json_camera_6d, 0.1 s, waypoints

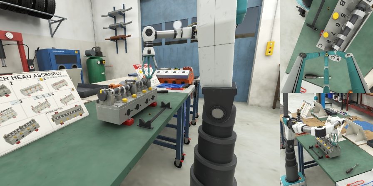R 66 -110 960, 4 97 23, -86 -9 51, 5, tips 0 -8 199, 9 5 199, -7 4 199. Base. Camera 1083, -4 -97 -23
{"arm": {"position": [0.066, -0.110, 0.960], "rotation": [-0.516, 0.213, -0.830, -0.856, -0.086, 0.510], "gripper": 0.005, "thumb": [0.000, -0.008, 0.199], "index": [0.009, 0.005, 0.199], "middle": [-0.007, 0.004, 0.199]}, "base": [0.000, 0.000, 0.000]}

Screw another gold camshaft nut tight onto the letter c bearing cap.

{"arm": {"position": [0.066, -0.110, 0.960], "rotation": [-0.899, 0.130, -0.419, -0.437, -0.188, 0.879], "gripper": 0.000, "thumb": [0.000, 0.004, 0.195], "index": [-0.007, -0.004, 0.193], "middle": [0.008, -0.004, 0.192]}, "base": [0.000, 0.000, 0.000]}
